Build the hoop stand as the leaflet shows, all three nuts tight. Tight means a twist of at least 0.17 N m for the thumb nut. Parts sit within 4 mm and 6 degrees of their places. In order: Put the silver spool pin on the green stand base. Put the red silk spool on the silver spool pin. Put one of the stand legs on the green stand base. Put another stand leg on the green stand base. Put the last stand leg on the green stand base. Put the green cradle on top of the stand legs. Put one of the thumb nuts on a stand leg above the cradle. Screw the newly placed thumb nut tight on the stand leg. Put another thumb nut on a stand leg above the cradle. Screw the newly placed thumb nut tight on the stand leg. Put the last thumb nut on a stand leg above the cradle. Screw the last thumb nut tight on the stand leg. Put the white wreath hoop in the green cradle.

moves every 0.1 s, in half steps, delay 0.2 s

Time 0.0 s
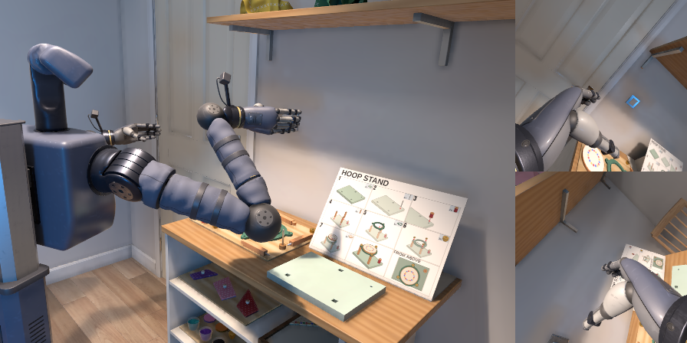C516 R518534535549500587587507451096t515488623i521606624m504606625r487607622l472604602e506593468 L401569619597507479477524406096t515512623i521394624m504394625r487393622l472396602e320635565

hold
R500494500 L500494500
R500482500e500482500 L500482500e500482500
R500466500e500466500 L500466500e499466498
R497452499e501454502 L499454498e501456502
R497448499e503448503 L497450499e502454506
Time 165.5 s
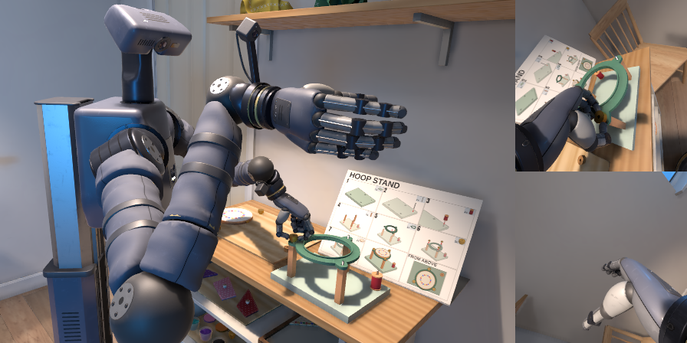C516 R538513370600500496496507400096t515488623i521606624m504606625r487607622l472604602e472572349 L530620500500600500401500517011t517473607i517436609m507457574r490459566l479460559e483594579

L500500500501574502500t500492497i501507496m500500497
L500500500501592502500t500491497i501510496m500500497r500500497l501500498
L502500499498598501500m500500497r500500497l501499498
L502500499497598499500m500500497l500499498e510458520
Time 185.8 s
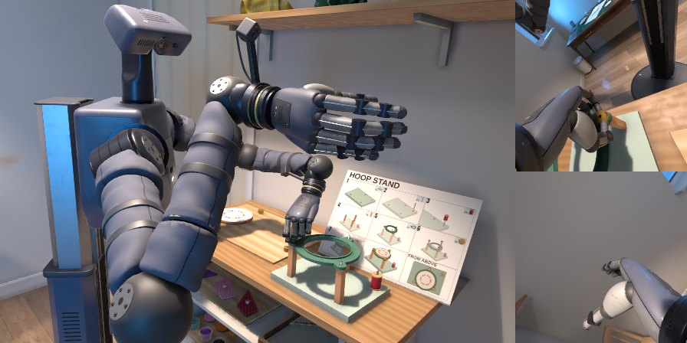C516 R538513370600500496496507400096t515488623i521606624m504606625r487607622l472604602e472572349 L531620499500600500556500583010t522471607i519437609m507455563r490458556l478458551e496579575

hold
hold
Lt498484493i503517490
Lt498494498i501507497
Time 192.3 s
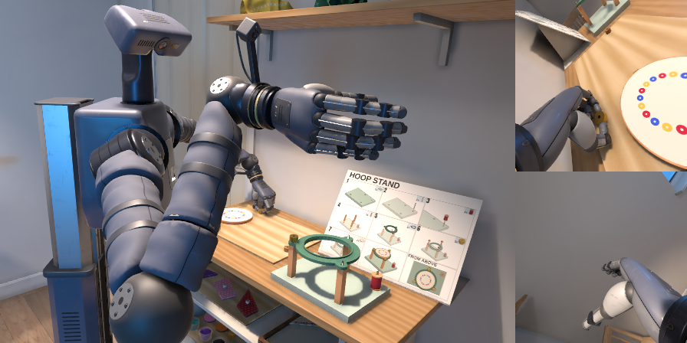C516 R538513370600500496496507400096t515488623i521606624m504606625r487607622l472604602e472572348 L511650627500600500435500576011t517473607i518437608m507457574r490460566l479461559e438564615

Lm500500497l501500497
Lt500493497i501509496m500500497r500500497
Lm500500497r500500497l501499498
L499498498m500500497r500500497l501499498
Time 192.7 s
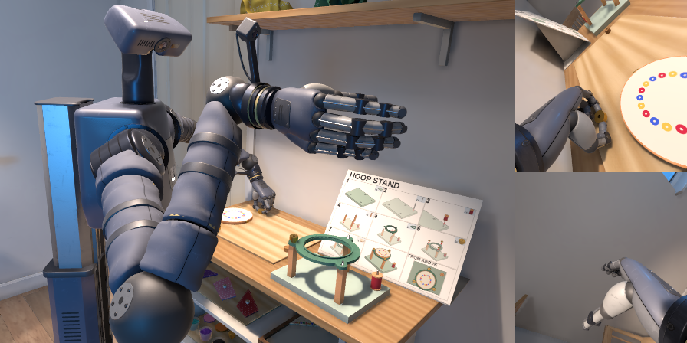C516 R538513370600500496496507400096t515488623i521606624m504606625r487607622l472604602e472572348 L511650627500600500435500576009t518471606i518437608m507457571r490460563l479461557e438564615

L500494500
L502490499t500494498m500500497r500500497l500500498
L503482497500498500500
L506476489500496500500m500500497r500499497l500500498
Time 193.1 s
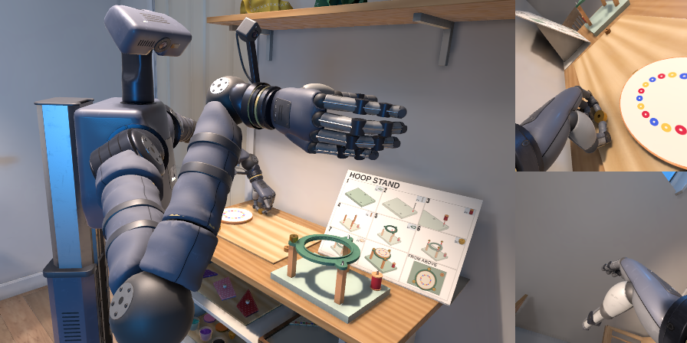C516 R538513370600500496496507400096t515488623i521606624m504606625r487607622l472604602e472572348 L511650627500600500435500576009t518470606i518437608m507457568r490460560l479460555e437564615

L514470470500492500500
L524470453500486500500
L533472434500480500500m500499498r499499499l500499499
L542472419500474500500
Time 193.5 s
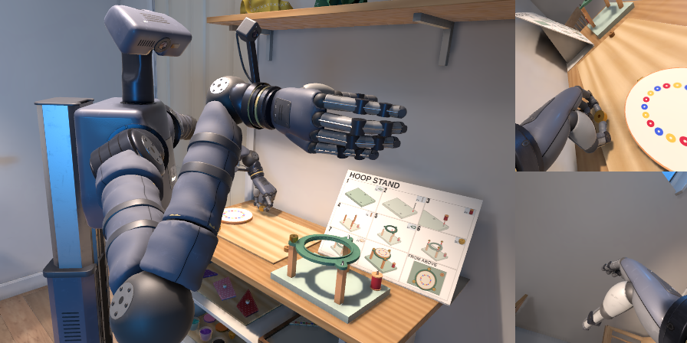C516 R538513370600500496496507400096t515488623i521606624m504606625r487607622l472604602e472572348 L512645624500600500432500574009t518471606i518437608m507457565r491459557l479460552e435560616

L545472412500472500500
L545474412499472498500m500499500r500498499l500499499
L545474412499470498500
L545474410498470501500
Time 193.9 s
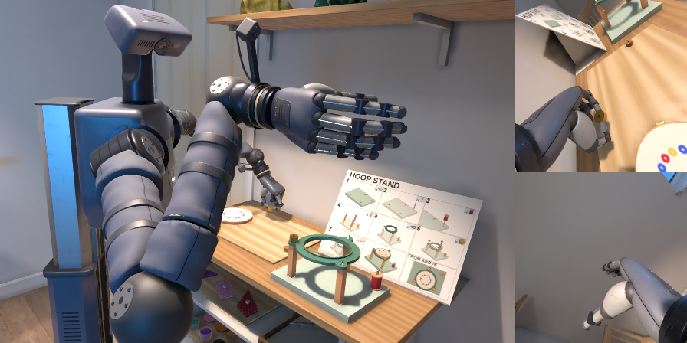C516 R538513370600500496496507400096t515488623i521606624m504606625r487607622l472604602e472572348 L522638605499600501419499558009t518471606i518437608m507456563r490458556l478459551e433557616

L545474410498470501500
L545476410500472500500
L545474412500472500500
L545474412500470500500e555534486
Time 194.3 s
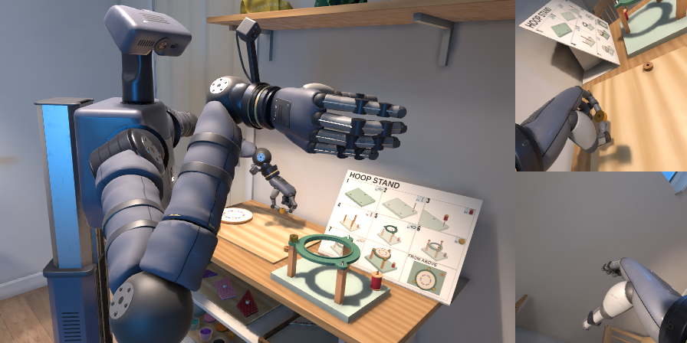C516 R538513370600500496496507400096t515488623i521606624m504606625r487607622l472604602e472572348 L532633585499600500408499539010t518471606i518437608m507455563r490457556l478458551e439561615

L547474411499470498500e565538479
L547474411499470498500e573540474
L545474412500470500500
L546474413500470500500
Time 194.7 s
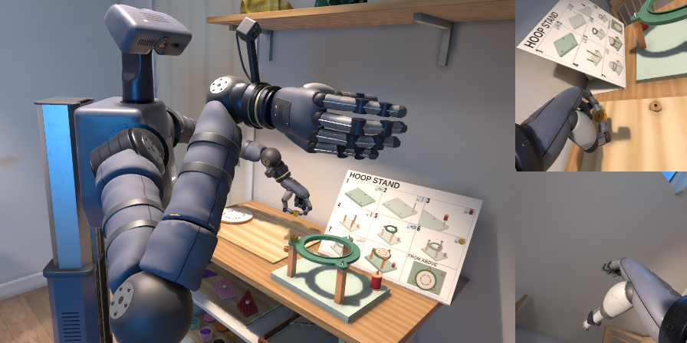C516 R538513370600500496496507400096t515488623i521606624m504606625r487607622l472604602e472572349 L541628567500600500402500522010t518471606i518437608m507455563r490457556l478458551e449567613

L545472412500470500500
L545474410500470500500
L545474410500472500500
L545476412500472500500
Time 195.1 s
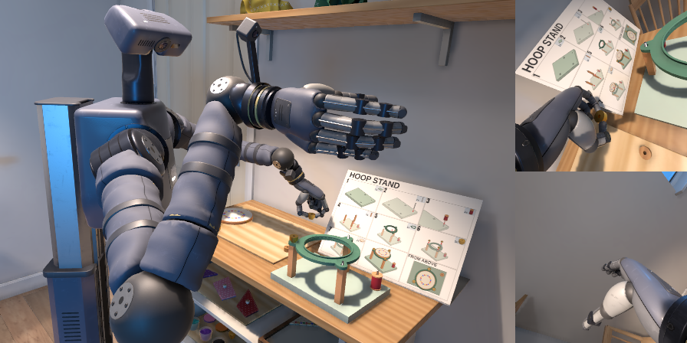C516 R538513370600500496496507400096t515488623i521606624m504606625r487607622l472604602e472572348 L551622548500600500400500499010t518471606i518437608m507455563r490457556l478458551e467576603

L545474412500472500500e589508413
L545474410500472500500e585498408
L542478415502474499500
L537484424502476499500
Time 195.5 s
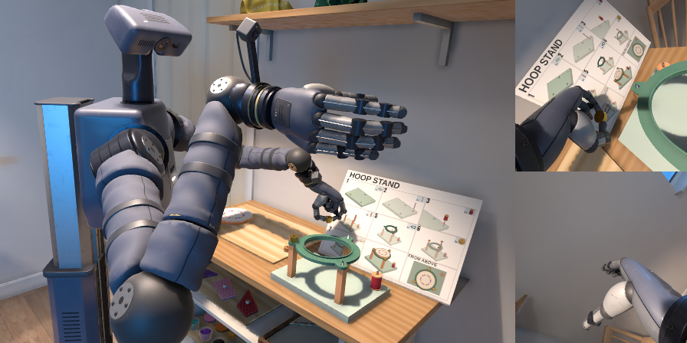C516 R538513370600500496496507400096t515488623i521606624m504606625r487607622l472604602e472572348 L561616528500600499403499477010t518471606i518437608m507455563r490457556l478458551e487581586

L529494440500480500500
L520506459500486500500
L511510480
L504512494t499495498i502510495
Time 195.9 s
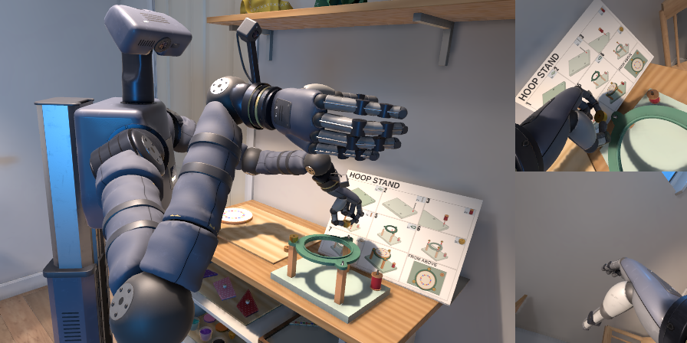C516 R538513370600500496496507400096t515488623i521606624m504606625r487607622l472604602e472572348 L570613511500600500408499460010t518471606i518437608m507455563r490457556l478458551e501580567

L500508500
hold
hold
hold
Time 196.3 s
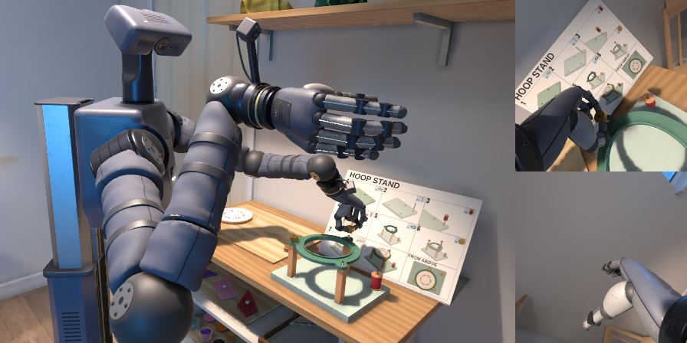C516 R538513370600500496496507400096t515488623i521606624m504606625r487607622l472604602e472572348 L571615509500600500410500457010t517471607i518437608m507455563r490457556l478458551e502581563

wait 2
L498502501499498498500
L496506502498498494500
L496510502
L498510501
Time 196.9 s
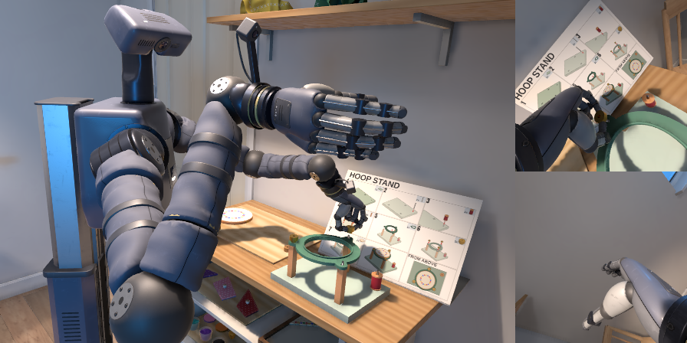C516 R538513370600500496496507400096t515488623i521606624m504606625r487607622l472604602e472572348 L571615509501600500410500457010t517471607i518437608m507455563r490457556l478458551e502582563

L500510500
L500510500
L500510500
L500508500
